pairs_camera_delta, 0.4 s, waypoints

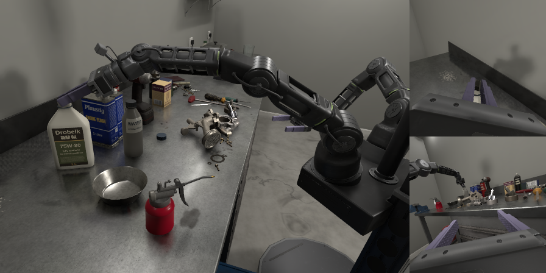R 374 -63 1278, -95 5 -32, -30 -48 82, 108. L -407 -106 755, -88 47 -2, -28 -48 83, 16. Camera 1426, 8 -88 -47

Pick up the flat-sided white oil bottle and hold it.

R: position x=+0 y=+0 z=+0 | L: position x=+69 y=-102 z=-54 rotation rx=-0.4 ry=+5.5 rz=+2.4 grip=-16
